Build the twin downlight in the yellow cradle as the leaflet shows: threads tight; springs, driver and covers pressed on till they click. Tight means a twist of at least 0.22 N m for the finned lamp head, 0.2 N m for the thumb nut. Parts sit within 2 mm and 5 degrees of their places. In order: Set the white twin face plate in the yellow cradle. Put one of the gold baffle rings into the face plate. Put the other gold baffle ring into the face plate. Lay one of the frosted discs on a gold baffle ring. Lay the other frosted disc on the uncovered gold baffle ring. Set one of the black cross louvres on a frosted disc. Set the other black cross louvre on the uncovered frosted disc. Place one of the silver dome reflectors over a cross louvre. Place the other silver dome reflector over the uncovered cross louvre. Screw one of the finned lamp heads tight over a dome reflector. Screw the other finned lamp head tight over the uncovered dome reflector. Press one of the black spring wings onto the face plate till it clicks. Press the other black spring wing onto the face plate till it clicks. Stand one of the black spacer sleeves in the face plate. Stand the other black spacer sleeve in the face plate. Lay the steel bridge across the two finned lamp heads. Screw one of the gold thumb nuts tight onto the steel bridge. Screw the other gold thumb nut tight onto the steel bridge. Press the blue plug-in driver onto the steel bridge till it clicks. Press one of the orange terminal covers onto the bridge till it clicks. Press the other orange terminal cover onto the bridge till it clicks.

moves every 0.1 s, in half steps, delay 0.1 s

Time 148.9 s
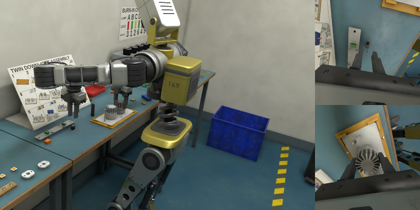C522 R466668624500600500581500442058e522624669 L416662567500600500588500453025e411591497

R500500500500496500500
R500500500500474500500
R500500500500450500500
R500500500500422500500
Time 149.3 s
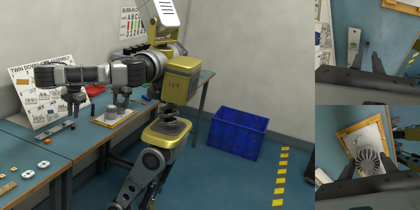C522 R466668624500600500586500449067e522623669 L416662567500600499588500453025e411591497

R500500500500398500500
R500500500500388500500
R500500500500386500500
R500500500500386500500
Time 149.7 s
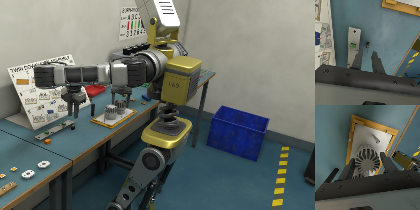C522 R466668624500600500599500516067e520619671 L416662567500600499588500453025e411591497

R500500500500386500500
R500500500500386500500
R500500500500386500500
R500500500500386500500
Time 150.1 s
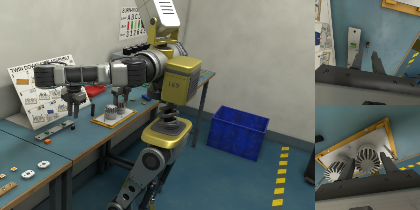C522 R466668624500600500552500586067e519615674 L416662567500600499588500453025e411591497

R500500500500386500500
R500500500500386500500
R500498500500388500500e491476510
R500498500500388500500
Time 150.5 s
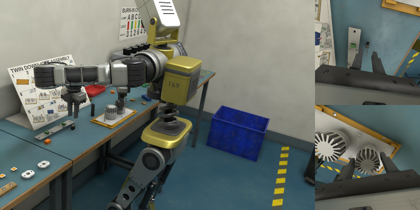C522 R466668624500600500469500595067e517611675 L416662567500600499588500453025e411591497

R500500500500386500500
R500500500500386500500
R501500502500386500500
R500500500500386500500
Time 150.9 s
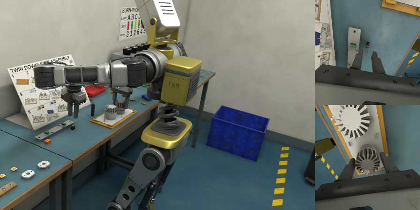C522 R466668624500600500408500539067e516607677 L416662567500600499588500453025e411591497

R500500500500386500500
R500500500500386500500
R500500500502386499500
R500500500502386499500
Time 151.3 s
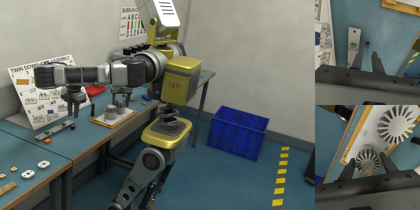C522 R466668624500600500410499456067e515604677 L416662567500600499588500453025e411591497

R500500500500386500500e491478504
R500500500500386500500
R500500500500390500500
R499500498500410500500
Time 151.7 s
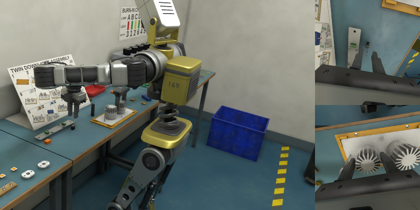C522 R466668624500600500475500403067e513600678 L416662567500600499588500453025e411591497

R500500500500436500460
R500500500500466500460
R500500500500490500460
R500500500500498500490
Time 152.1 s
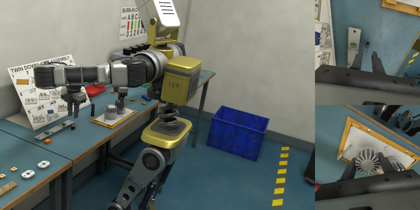C522 R466668624500600500525500403058e512598678 L416663567500600499588500453025e411591497

R500500500500504500490
R500500500500524500490
R500500500500550500500
R500500500500578500500
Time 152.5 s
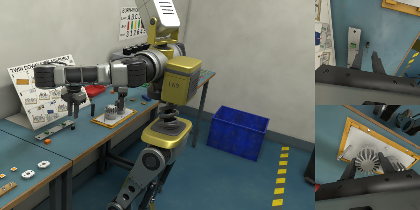C522 R466668624500600500519500402058e512599678 L416662567500600499588500453025e411591497

R500500500500600500500
R500500500500610500500
R500500500500612500500
R500500500500612500500e504508499
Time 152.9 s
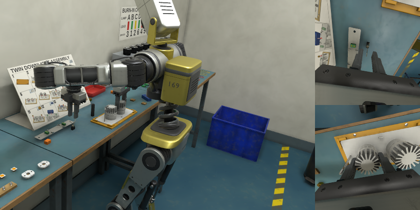C522 R466668624500600500451500413058e513602678 L416662567500600499588500453025e411591497

R500500500500610500500
R501500502498610501500
R501500502498612501500
R501500502500612500500
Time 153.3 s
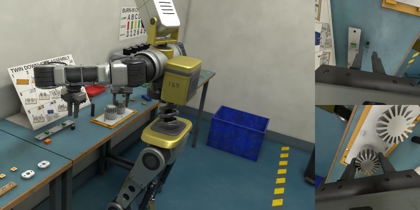C522 R466668624500600500403500477058e514604677 L416662567500600500588500453025e411591497

R500500500500612500500
R501500502500612500500
R501500502500612500500
R501500502500612500500
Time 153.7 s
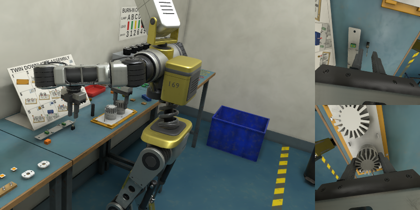C522 R466668624500600500418500558058e516608676 L416663567500600500588500453025e411591497

R500500500500612500500e503512497
R500500500500612500500
R500500500500612500500
R500500500500612500500
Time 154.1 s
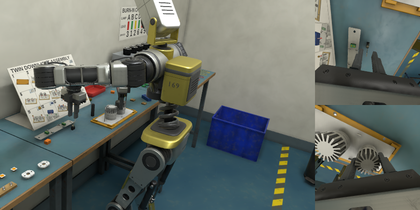C522 R466668624500600500489500599058e517611675 L416663567500600499588500453025e411591497

R500500500500612500500
R500500500500612500500
R500500500500612500500
R500500500498612501500
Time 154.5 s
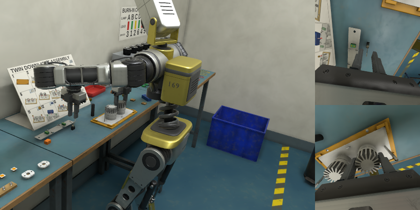C522 R466668624500600500567500574058e519616673 L416662567500600499588500453025e411591497

R500500500498612501500e508514493
R500500500500612500500
R500500500500608500500
R500500500500590500500
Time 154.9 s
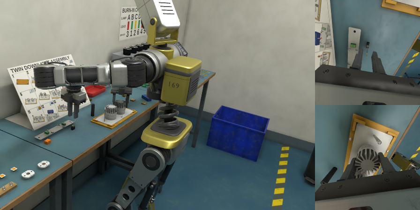C522 R466668624500600500600500500058e520620671 L416662567500600499588500453025e411591497

R500500500500568500500
R500500500500542500500
hold
hold
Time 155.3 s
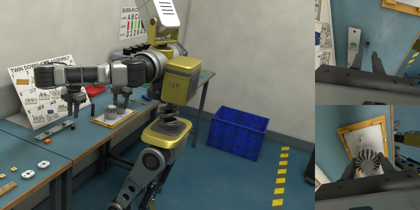C522 R466668624500600500589500453059e521623669 L416662567500600499588500453025e411591497

R501500502500502500514
R501500502500502500509
hold
hold
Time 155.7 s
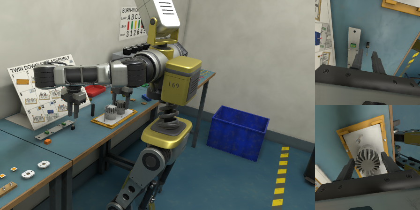C522 R466668624500600500588500452072e522623669 L416662567500600499588500453025e411591497

R500496500 L500502500
R500474500 L502508499502494499500e500496500
R499446503 L502514499502488499500e501502502
R498422518501498502500 L500522500
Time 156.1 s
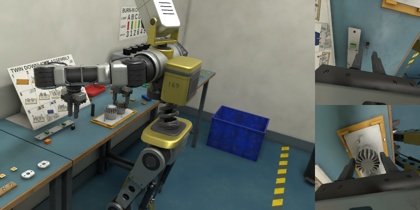C522 R466666624500600500588500452067e521622670 L416663567500600500589500455025e411591497

R501416540502492499500e495446532 L500532500
R501444575503480497500e525430542 L502542499
R502478604503470497460 L501548502
R502500620504468499460 L501542502
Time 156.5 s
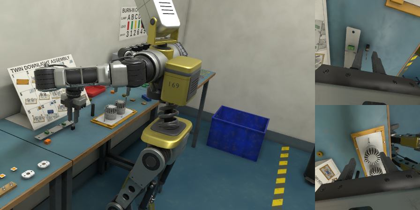C522 R466650633500600501591500458067e522612676 L416670567500600500591500458025e411594498

R502508624506468500469 L500532500
R501510622506468500500 L499522498
R501508622506468498500 L500514500
R501508622506468500500
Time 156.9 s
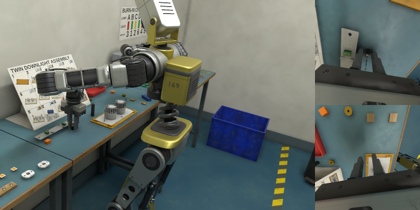C522 R467651657501600504598500478025e535602680 L416677567500600500591500458025e412598499

R501508622507466502500 L500502500500500500476
R501510622506466500500
R501508622504468500500
R500510620505468502500
